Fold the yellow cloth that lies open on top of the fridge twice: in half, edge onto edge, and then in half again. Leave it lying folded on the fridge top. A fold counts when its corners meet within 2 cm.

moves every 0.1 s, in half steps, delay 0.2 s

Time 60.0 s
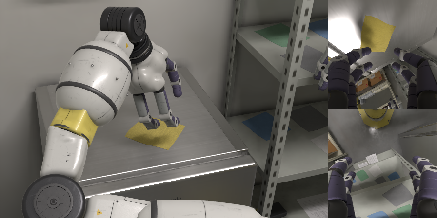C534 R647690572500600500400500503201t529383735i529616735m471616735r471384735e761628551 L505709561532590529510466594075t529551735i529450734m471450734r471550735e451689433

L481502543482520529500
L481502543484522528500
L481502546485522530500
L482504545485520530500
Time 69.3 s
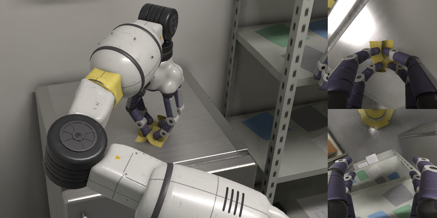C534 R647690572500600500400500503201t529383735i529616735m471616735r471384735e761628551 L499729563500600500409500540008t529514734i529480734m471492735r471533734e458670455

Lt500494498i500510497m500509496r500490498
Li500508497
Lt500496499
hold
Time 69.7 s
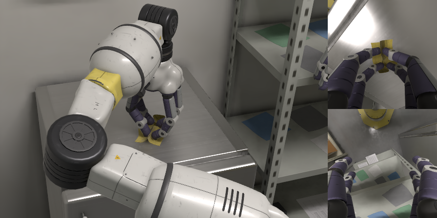C534 R647690573500600500400500503201t529383735i529616735m471616735r471384735e761628551 L499730563500600500409500540001t529511733i529484733m471496732r471528733e458670455

Lr500497499
Lt500495499
Lt500499499i500504498m500500499r500500499
Lt500515502i500489501m500481503r500510501
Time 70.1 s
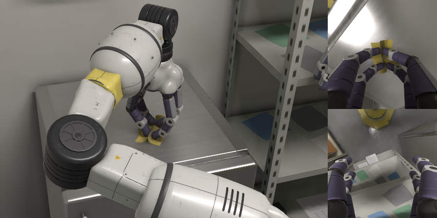C534 R647690572500600500400500503201t529383735i529616735m471616735r471384735e761628551 L499729563500600500409500540001t529511733i529484733m471498732r471525733e458670455

L500506500t500533502i500472501m500461503r500521502
Lt500531502i500467502m500461503r500523502
Lt500533501i500471501m500466501
Lt500523500i500480500m500476500r500509501
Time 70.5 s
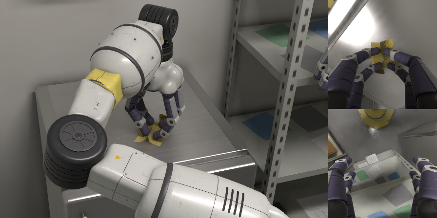C534 R647690572500600500400500503201t529383735i529616735m471616735r471384735e761628551 L499729563500600500409500540022t529522733i529475734m471482734r471533733e458670455

Lt500518499i500485499m500481499
Lm500487500r500505501
Lt500495499i500507499m500506499r500494499
Lt500481499i500526497m500526497r500481496
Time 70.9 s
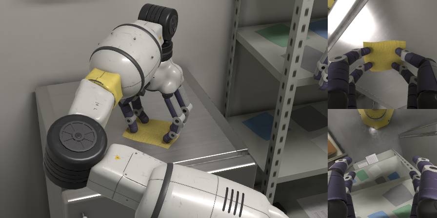C534 R647690572500600500400500503201t529383735i529616735m471616735r471384735e761628551 L499729563500600500408500540087t529558734i529445734m471449734r471547734e458670455

Lt500471496i500539492m500541491r500467491
Lt500473494i500537490m500537489r500467489
Lt500508503i500485504m500483504r500520504
hold
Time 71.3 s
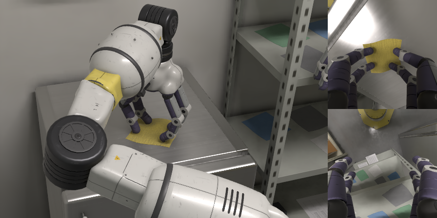C534 R647690573500600500400500503201t529383735i529616735m471616735r471384735e761628551 L499730563500600500408500540064t529548733i529458732m471460732r471537732e458671455

Lr500531508
Lt500510502i500489502r500513502
Lt500507501i500491502m500492502r500508502
Lt500508501i500491502m500492502r500508502
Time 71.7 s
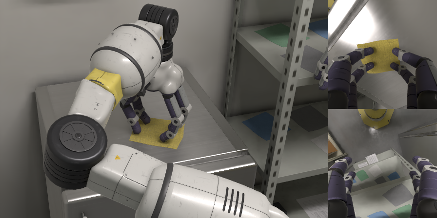C534 R647690572500600500400500503201t529383735i529616735m471616735r471384735e761628551 L499729563500600500408500540063t529545734i529457733m471456733r471545733e458670455

Li500491501m500493501r500507501
Lt500501500i500492501m500493501
L500506500t500499500m500493501r500507501
L500498500i500493501m500499500
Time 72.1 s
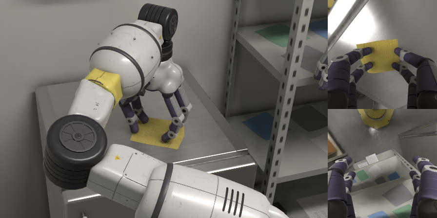C534 R647690572500600500400500503201t529383735i529616735m471616735r471384735e761628551 L499729563500600500408500540075t529552735i529452734m471453734r471548734e458670455

L500486500t500499500m500501500
L500476500t500499500i500498501
L500468500t500499500i500503500m500502500r500498500
L500462500i500505500r500496500
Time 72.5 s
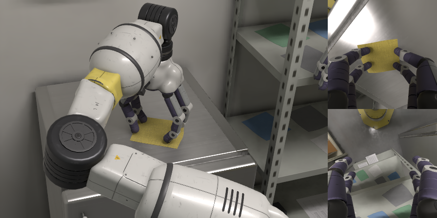C534 R647690573500600500400500503201t529383735i529616735m471616735r471384735e761628551 L499728563500600500408500540080t529551735i529446735m471448735r471554735e458670455

L500456500i500505499r500496499
L500452500r500497499
L500458500
L500476500
